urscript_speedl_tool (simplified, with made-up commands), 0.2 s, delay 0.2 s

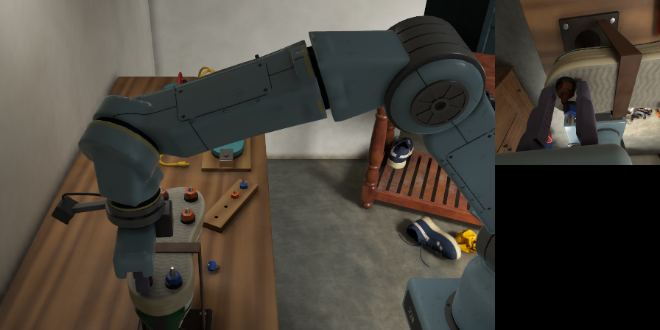R -133 476 477, -1 100 0, -11 0 99, 26. Camera 681, 0 55 83, 100 -1 0

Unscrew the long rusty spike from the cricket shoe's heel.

speedl(in_tool([0.002, -0.016, -0.005, 0.00, 0.00, 0.00]), a=5)
rq_move(255)
